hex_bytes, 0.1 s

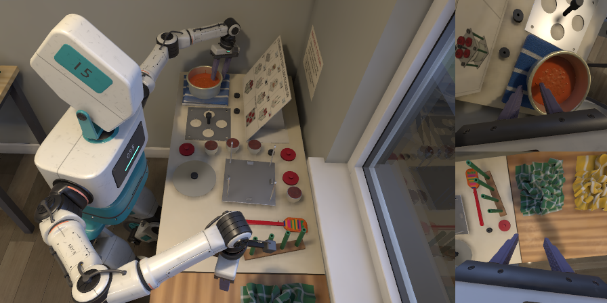R 46 935 329, 0 100 0, -25 0 -97, 68. L 6 1105 1338, -20 97 -11, -85 -23 -48, 45. Base. Camera 1172, 4 78 62, 100 -5 0

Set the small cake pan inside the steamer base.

800800800800800800776800800800800800800F50800800800
